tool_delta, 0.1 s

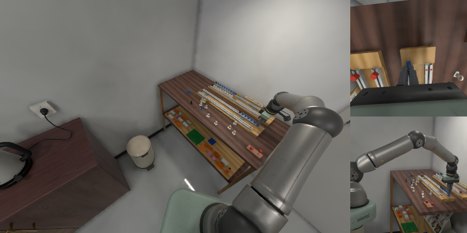R 573 668 524, -3 100 4, -79 0 -61, 4. Base. Camera 1545, 0 75 66, 100 0 0

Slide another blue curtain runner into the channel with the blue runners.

R483500501500500500496
